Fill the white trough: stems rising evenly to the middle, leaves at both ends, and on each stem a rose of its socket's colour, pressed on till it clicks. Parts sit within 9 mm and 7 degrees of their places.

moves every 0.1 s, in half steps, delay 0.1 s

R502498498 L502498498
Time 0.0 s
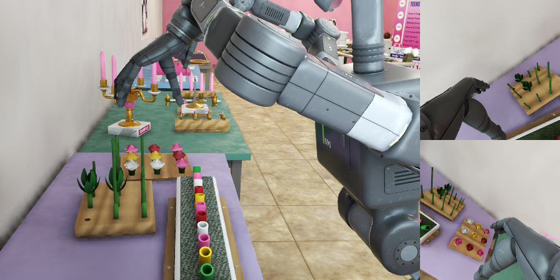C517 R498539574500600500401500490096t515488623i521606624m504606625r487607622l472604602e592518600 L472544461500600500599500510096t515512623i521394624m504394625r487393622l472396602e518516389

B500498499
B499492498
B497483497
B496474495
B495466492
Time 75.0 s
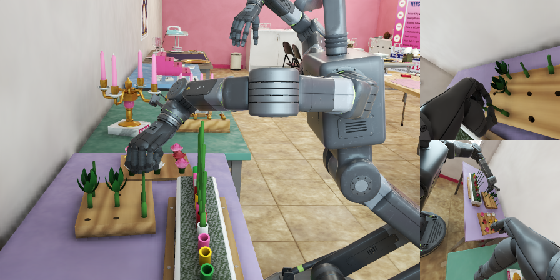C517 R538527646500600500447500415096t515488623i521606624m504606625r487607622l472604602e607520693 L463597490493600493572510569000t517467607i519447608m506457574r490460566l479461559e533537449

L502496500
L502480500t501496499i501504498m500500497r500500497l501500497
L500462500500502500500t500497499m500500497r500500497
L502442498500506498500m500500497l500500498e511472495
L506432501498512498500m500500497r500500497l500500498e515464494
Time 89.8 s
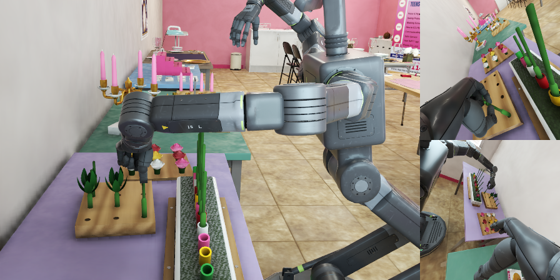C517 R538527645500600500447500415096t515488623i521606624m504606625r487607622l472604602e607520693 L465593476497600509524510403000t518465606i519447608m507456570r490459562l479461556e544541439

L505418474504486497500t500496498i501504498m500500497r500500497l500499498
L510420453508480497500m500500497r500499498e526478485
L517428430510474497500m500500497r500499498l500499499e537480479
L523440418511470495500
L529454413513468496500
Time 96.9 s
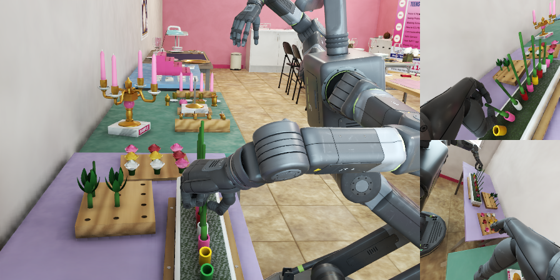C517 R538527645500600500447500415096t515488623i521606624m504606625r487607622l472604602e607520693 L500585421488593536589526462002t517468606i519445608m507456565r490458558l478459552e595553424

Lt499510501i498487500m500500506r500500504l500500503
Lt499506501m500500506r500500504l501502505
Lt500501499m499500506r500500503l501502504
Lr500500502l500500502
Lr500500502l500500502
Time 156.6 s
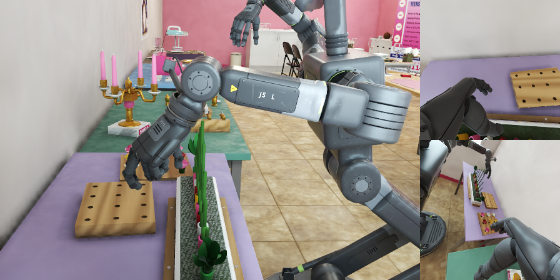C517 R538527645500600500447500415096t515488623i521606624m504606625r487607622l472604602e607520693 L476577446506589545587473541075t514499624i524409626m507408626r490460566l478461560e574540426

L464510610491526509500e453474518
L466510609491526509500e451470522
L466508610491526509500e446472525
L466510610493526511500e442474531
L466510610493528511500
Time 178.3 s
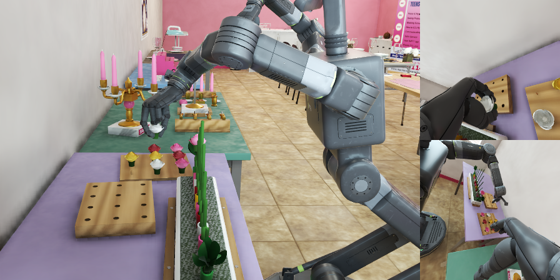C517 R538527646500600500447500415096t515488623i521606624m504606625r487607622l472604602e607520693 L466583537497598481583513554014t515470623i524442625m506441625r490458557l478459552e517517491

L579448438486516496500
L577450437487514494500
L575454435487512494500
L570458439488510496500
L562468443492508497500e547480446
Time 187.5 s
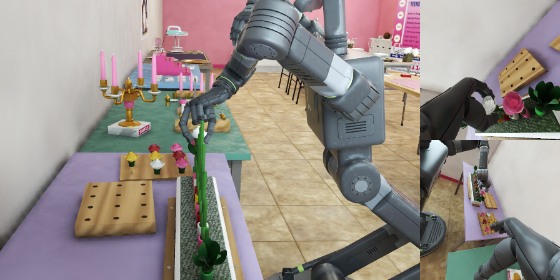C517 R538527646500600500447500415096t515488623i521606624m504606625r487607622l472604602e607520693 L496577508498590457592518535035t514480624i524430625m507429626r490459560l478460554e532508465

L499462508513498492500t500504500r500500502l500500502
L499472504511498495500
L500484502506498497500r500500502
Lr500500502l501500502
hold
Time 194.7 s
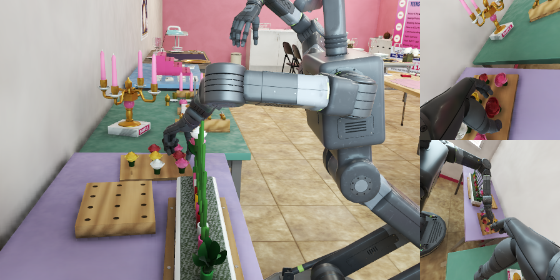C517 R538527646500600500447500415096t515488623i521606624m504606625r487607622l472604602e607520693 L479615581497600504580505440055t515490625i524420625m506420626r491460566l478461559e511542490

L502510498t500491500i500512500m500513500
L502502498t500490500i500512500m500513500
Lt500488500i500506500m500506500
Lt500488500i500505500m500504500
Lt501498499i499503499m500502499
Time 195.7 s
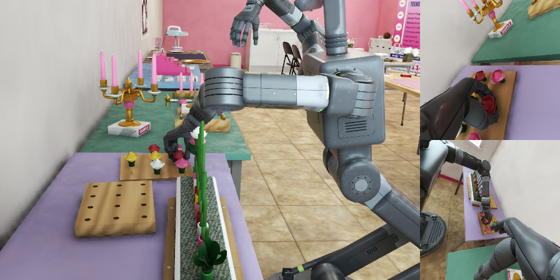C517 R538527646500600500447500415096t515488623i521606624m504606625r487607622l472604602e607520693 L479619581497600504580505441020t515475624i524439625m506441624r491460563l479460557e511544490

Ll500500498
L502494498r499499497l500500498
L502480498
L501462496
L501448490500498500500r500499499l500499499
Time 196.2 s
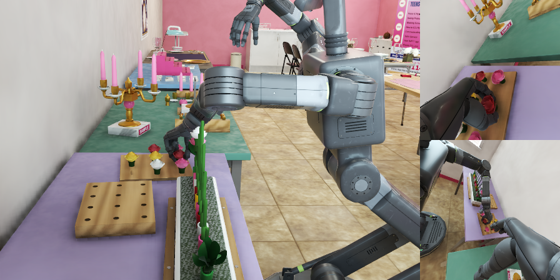C517 R538527646500600500447500415096t515488623i521606624m504606625r487607622l472604602e607520693 L479617581497600504580505441020t515475624i524438626m506442625r490459559l479460554e511543490

L504438482
L509428465496498499500e514448470
L511424447494498499500e522440456
L515422433494496499500e529442445
L517422428496496499500e536446440
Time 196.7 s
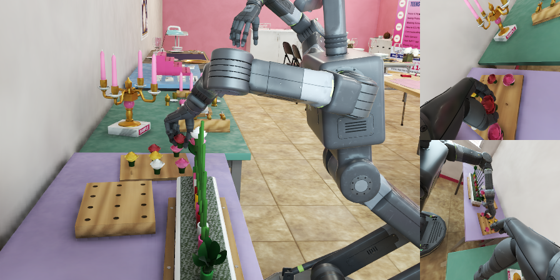C517 R538527646500600500447500415096t515488623i521606624m504606625r487607622l472604602e607520693 L480601574497600502581504442020t515475624i524438626m506442625r490458558l478459553e515531483

L518424424494494501500
L516430421492494501500
L517432417492494499500
L519434416492494499500
L519436412492494501500e556474439
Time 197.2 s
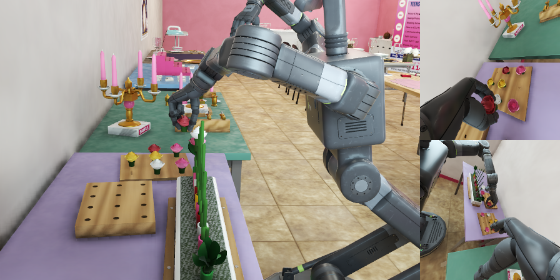C517 R538527646500600500447500415096t515488623i521606624m504606625r487607622l472604602e607520693 L485581553496600496584501446020t515475624i524438626m506442625r490458558l478459553e526520465

L519440412490494501500e560474439
L520444410490494499500
L520446408492494499500
L518452406492494499500
L519456404492494501500
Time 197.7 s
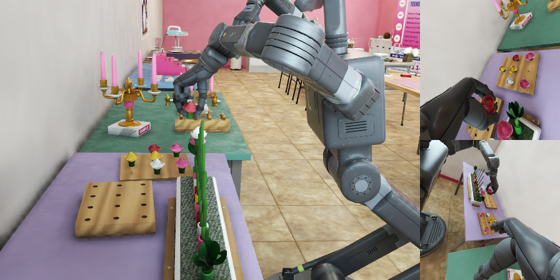C517 R538527646500600500447500415096t515488623i521606624m504606625r487607622l472604602e607520693 L490566529496599488587497451020t515475624i524438626m506442625r490458558l478459553e542516449

L521462404494496501500e565518448
L521468404494496499500e565522452
L517482413494496499500e556528459
L514498425
L509516447496498499500
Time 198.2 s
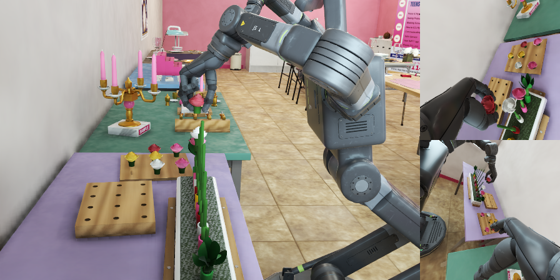C517 R538527646500600500447500415096t515488623i521606624m504606625r487607622l472604602e607520693 L495557504496598483589496455020t515475624i524438626m506442625r490458558l478459553e559522435

L504528466
L503534480
L501530490
L501516496
hold
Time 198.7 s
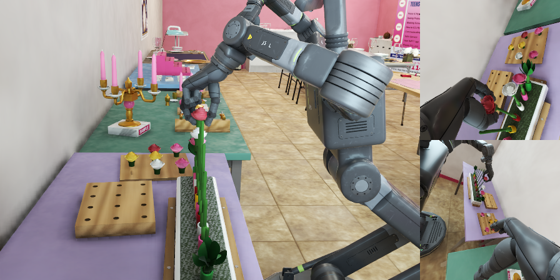C517 R538527645500600500447500415096t515488623i521606624m504606625r487607622l472604602e607520693 L497564495497598481589495456020t515475624i524438626m506442625r490458558l478459553e565529430

L500500500
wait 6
Lt501493499i499507498m500503499r500499499l500500499
hold
L498502498
L498508498497498496500
L499512496
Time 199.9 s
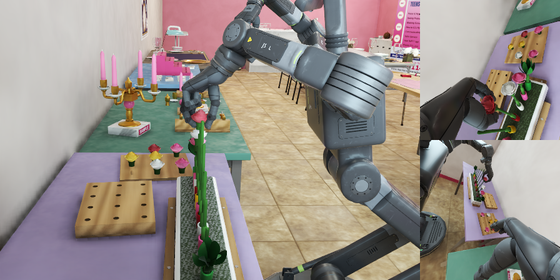C517 R538527646500600500447500415096t515488623i521606624m504606625r487607622l472604602e607520693 L497565495497598481589495456019t515475624i524439625m506442625r490458557l478459552e565529430

L498510498498500498500
L498508498
L500506498
L500506498
L500508498
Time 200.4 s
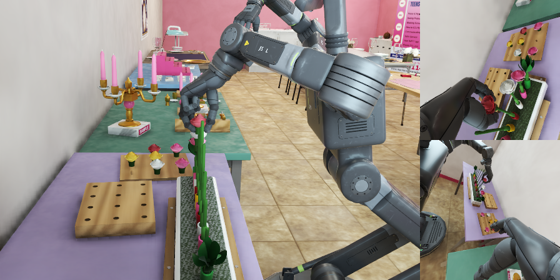C517 R538527646500600500447500415096t515488623i521606624m504606625r487607622l472604602e607520693 L496568495499598479590492456019t515475624i524439625m506442625r490458557l478459552e564530430

L500506498
L500502498
hold
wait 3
L500502498t501496499i499504499m500502499
L500506498t500499500i500501500m500501500
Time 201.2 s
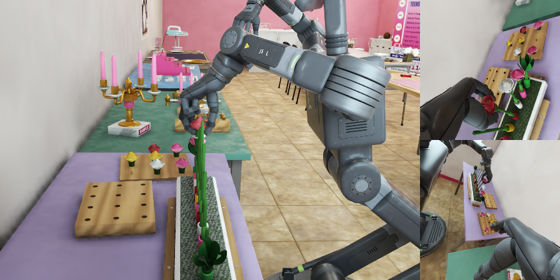C517 R538527646500600500447500415096t515488623i521606624m504606625r487607622l472604602e607520693 L496569494499598480590492456019t515475624i524439625m506442625r490458557l478459552e564530430

L500506498t500501500i500499500m500499500
Lt500501500i500498500m500498500
Lt500501500i500498500m500497500
L500498500t500502500i500497500m500497500
L502488502500500498500t500507500i500489500m500488500r500500502l500500502
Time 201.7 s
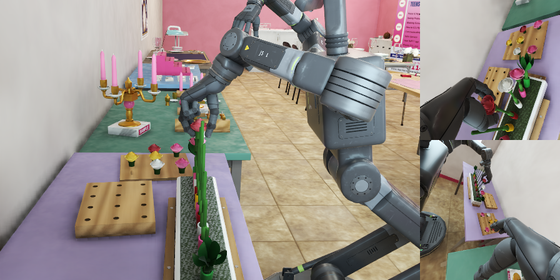C517 R538527646500600500447500415096t515488623i521606624m504606625r487607622l472604602e607520693 L496570494499598480590492456024t515478624i524437626m507440625r490458557l478459552e565531430

L501476504t500512500i499485499m500482500l500501503
L499466506498500498500t501513500i499484499m500481500r500502506
L501462508499498496500t501508500l501502503e491472511
L501464508499498496500t500502500i500496500r500500503l501501503
L501472506t500498500r500500502l501501503
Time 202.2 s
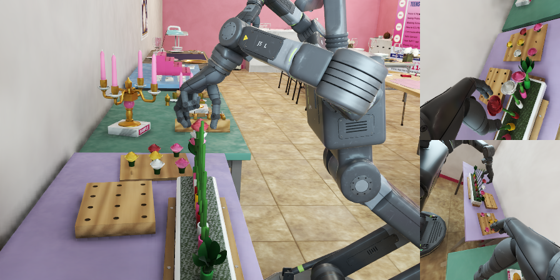C517 R538527645500600500447500415096t515488623i521606624m504606625r487607622l472604602e607520693 L497564495501598479589490457058t515491624i524418625m507419625r490460563l478461555e563527432

L500484502r500500502
Ll500500502
Lr500500502
hold
L500500500
hold
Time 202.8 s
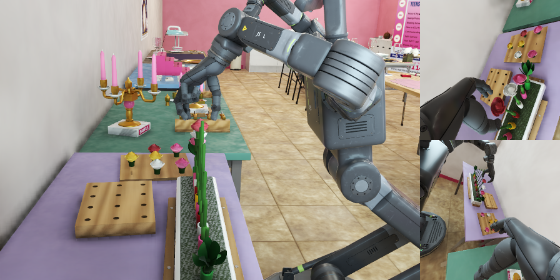C517 R538527646500600500447500415096t515488623i521606624m504606625r487607622l472604602e607520693 L497560496502598479590489457057t515489624i524417625m507417625r490459566l479461559e562525433

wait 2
Lt500494500i500506500m500505500
Lt500489500i500512500m500511500
Lt500488500i500512500m500512500
Lt500489500i500512500m500511500
Lt500490500i500509500m500510500
Lt500495500i500504500m500504500
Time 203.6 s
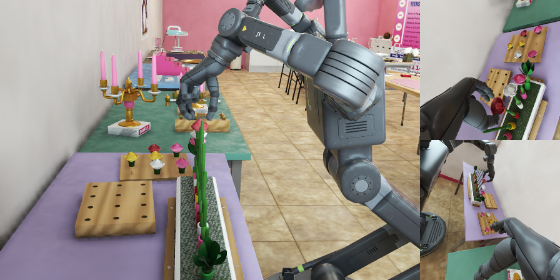C517 R538527646500600500447500415096t515488623i521606624m504606625r487607622l472604602e607520693 L497560496502598479590489457031t515477625i524431625m507430625r490459566l479461559e562525433

Lt500496500i500503500m500504500
Lt500499499i500501500m500501500
Lt500493498i499504499m499504499r500500498l500499499
Lt500499500i500501500m500501500r500501500l501500500
L502502502498500500500t500494499i500502499m500503499r500500499l501500499
L501506506496500501500t500502501i500499501m500499501r500500501l500500501
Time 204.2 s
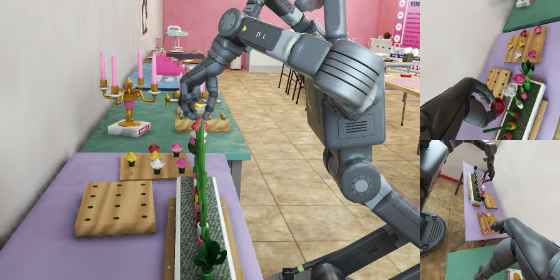C517 R538527646500600500447500415096t515488623i521606624m504606625r487607622l472604602e607520693 L497560496502598479590489457014t515467623i523439625m506438625r490460565l479461559e562525433

L501512506t500498500i500501500m500501500r499500500
L502514502t500503501i500499501m500499501r500500501
L501514496
L501514494
L501514494
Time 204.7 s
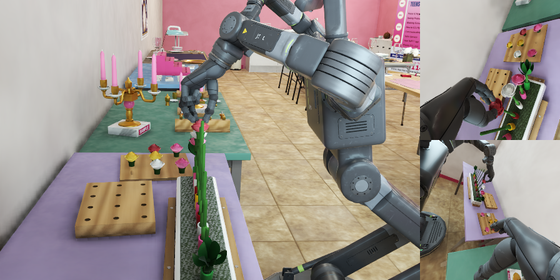C517 R538527646500600500447500415096t515488623i521606624m504606625r487607622l472604602e607520693 L497562497501597477590489457016t515468624i523438626m506438625r490460566l478461560e561525433

Lt499501500m500499500
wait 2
Lm500500501
Lt500500501
Lm500501501
Li500500499
hold
L501502496t500505500i501494499m501495500
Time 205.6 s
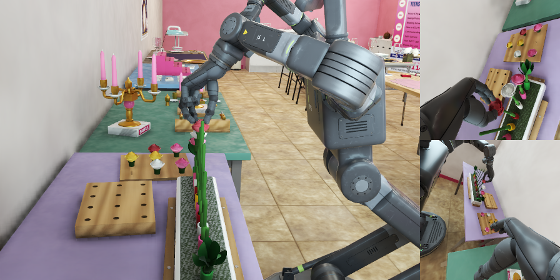C517 R538527646500600500447500415096t515488623i521606624m504606625r487607622l472604602e607520693 L497562497501597477590489457018t515470625i523438625m506436626r490460566l478461560e561525433

L500486500t500512500i500488501m501488500
L495474509t501520499i500484501m501481499
L491468519500498500500t501518499i500484500m500482499
L482478532500494502500t500516500i500484500m499485500
L470494547502488502500t500510500i500488500m499490500e461462535
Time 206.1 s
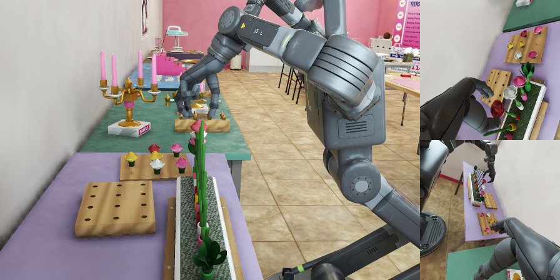C517 R538527645500600500447500415096t515488623i521606624m504606625r487607622l472604602e607520693 L496558500502597477590488458059t515490624i524418625m507415625r490460566l478461560e557521436

L458512561504484502500
L449524570505480505500m500498500
L444534577505474505500
L442536577505470507500
L442538577507468507500e431482582
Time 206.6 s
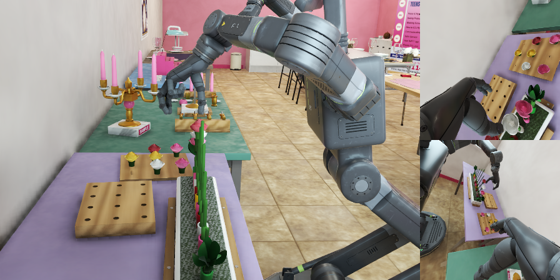C517 R538527646500600500447500415096t515488623i521606624m504606625r487607622l472604602e607520693 L485562516503598480596492473075t515498624i524409626m506408625r490460566l478461560e544514448

L444540575507468507500e434488588
L446542572507468507500e438498589
L447542570507466507500
L449542568507466509500
L449544568507466509500
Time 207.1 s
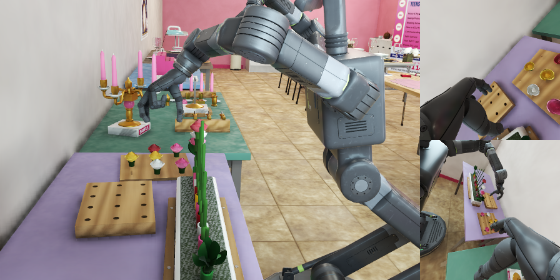C517 R538527646500600500447500415096t515488623i521606624m504606625r487607622l472604602e607520693 L469573536503599486600498503075t515498624i524409626m506408625r490460566l478461560e526512472

L449546566507466507500
L449546568509466507500e463532602
L449550570507468507500
L449550568507470507500
L449552566505472507500
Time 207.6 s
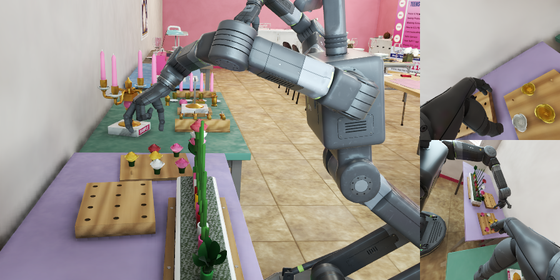C517 R538527646500600500447500415096t515488623i521606624m504606625r487607622l472604602e607520693 L454586556500600493594502533075t515498624i524409626m506408625r490460566l478461560e515520498

L451554564505474507500
L459554555505480507500e492586590
L468552542503484506500e501586571
L479548525503490504500e503574551
L491538511502494502500e505554527
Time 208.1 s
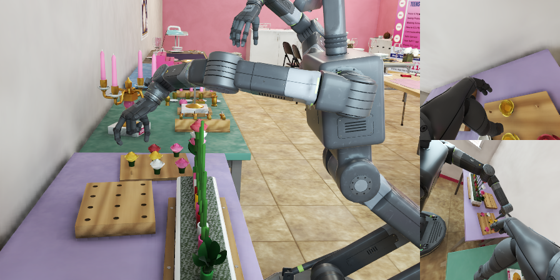C517 R538527646500600500447500415096t515488623i521606624m504606625r487607622l472604602e607520693 L442601572497600497584505553075t515498624i524409626m506408625r490460566l478461560e512540523

L498526500e503536508
hold
hold
hold
hold
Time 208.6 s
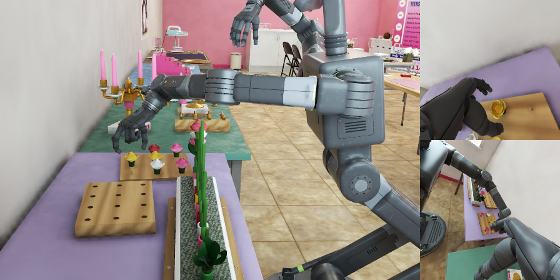C517 R538527646500600500447500415096t515488623i521606624m504606625r487607622l472604602e607520693 L441607574496600497583505556075t515498624i524409626m506408625r490460566l478461560e512548526

hold
hold
L502496498
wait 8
L502512498t500494500i500504500m500505500
L502526498t500489500i500510500m500511500e502532502
L502538498t500488500i500511500m500512500e503544504
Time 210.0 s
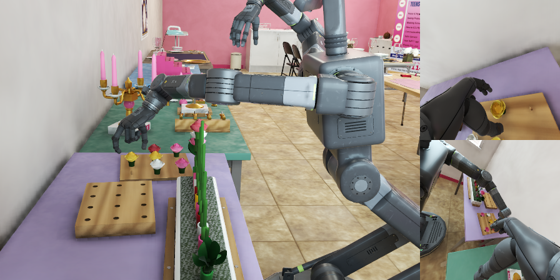C517 R538527646500600500447500415096t515488623i521606624m504606625r487607622l472604602e607520693 L441608574496600497583505556072t515497624i524410626m506409625r490460566l478461560e512549526

L501542496t500489500i500511500m500512500e505542507
L500534498t500490500i500512500m500512500e505534509
L502524498t500491500i500512500m500512500e505526507
L502512498t500491500i500513500m500512500
Lt500490500i500511500m500511500
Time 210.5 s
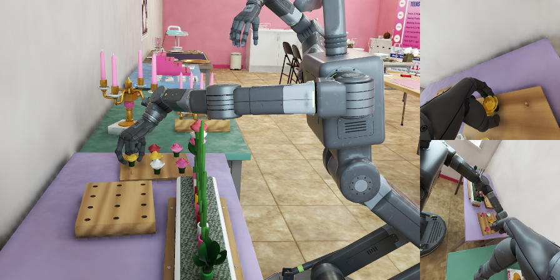C517 R538527646500600500447500415096t515488623i521606624m504606625r487607622l472604602e607520693 L440618574496600497583505556035t515479624i524429626m506430625r490460566l478461560e513558527

Lt500490500m500506500
Lt500500499i499502499m500500499
Lt501496498i499504498m500501498r500500498l501500498
Lt501495498i499505498r500500497
Lt501493499m500503499l501500497
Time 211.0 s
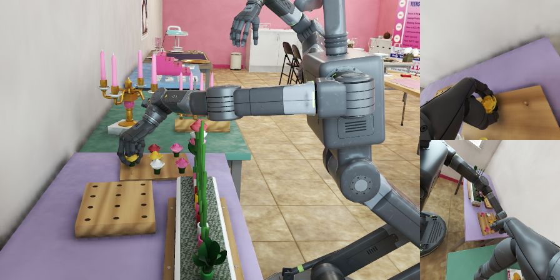C517 R538527646500600500447500415096t515488623i521606624m504606625r487607622l472604602e607520693 L440619574496600497583505556021t515474624i524438625m506438625r490460566l479461559e513559527

Lt501495499r500500497
Lr500500497l500500498
Lr500500497l500500498
Lr500500497l500500498
L502494498
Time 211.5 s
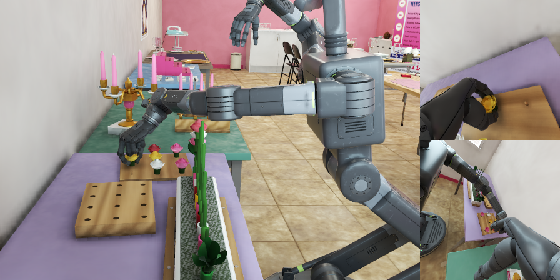C517 R538527646500600500447500415096t515488623i521606624m504606625r487607622l472604602e607520693 L440619574496600497583505556019t515472624i524438625m506439624r491460561l479461555e513559527

L502480498r499499498l500499498
L502460496
L505440493500502498500
L510426485500504498500r500499499l500499499
L520418470500508500500
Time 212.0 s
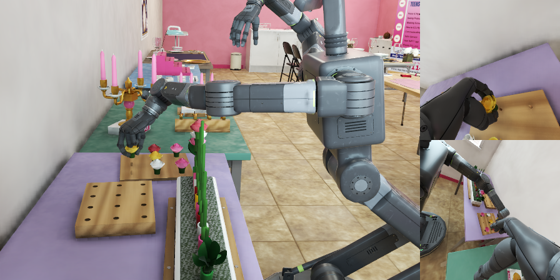C517 R538527646500600500447500415096t515488623i521606624m504606625r487607622l472604602e607520693 L441609573497600497584504555019t515472624i524438625m506439624r490459558l478460553e512555525

L528416451498512500500
L536418436498514500500e490452404
L543424429498516498500e497450399
L546432425498516498500e505458402
L548436422498518498500e513464399
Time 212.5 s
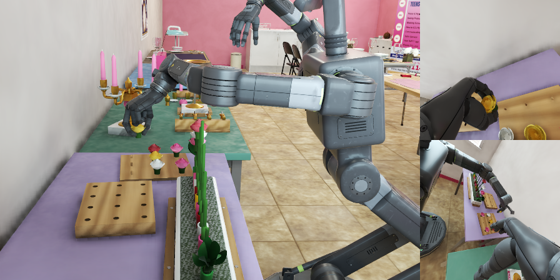C517 R538527646500600500447500415096t515488623i521606624m504606625r487607622l472604602e607520693 L450589559496600496589505544019t516472624i524438625m506439624r490458558l478459552e510543503

L551438420496520498500
L551442418496520498500
L551444418496520498500
L551446416496520498500
L551450416498520498500e548482409
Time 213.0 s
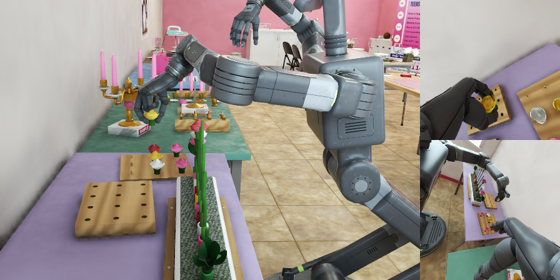C517 R538527646500600500447500415096t515488623i521606624m504606625r487607622l472604602e607520693 L463573537496600494596506528019t516472624i524438625m506439624r490458558l478459552e516535475

L551452416498520498500e556482410
L553452416496520498500e562486413
L553454414496520498500e567490418
L551456414496518498500
L554456412498518498500
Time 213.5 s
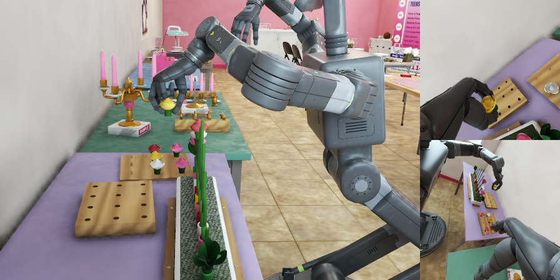C517 R538527646500600500447500415096t515488623i521606624m504606625r487607622l472604602e607520693 L477561515496600492599505509019t516472624i524438625m506439624r490458558l478459552e532532452

L554460412498518498500
L554462412498516498500
L551466414498514498500
L549472418498512500500
L541482429498510500500
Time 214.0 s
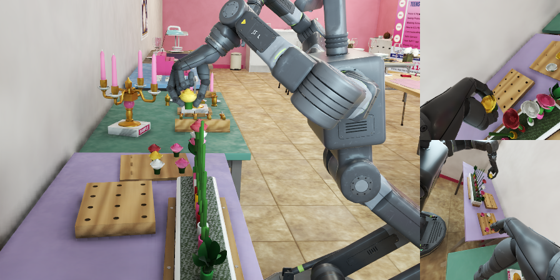C517 R538527646500600500447500415096t515488623i521606624m504606625r487607622l472604602e607520693 L491551492495600491600504494019t516472624i524438625m506439624r490458558l478459552e554535434

L536492442498508498500
L523508459
L512522473498502500500
L504532486498502500500
L501530494
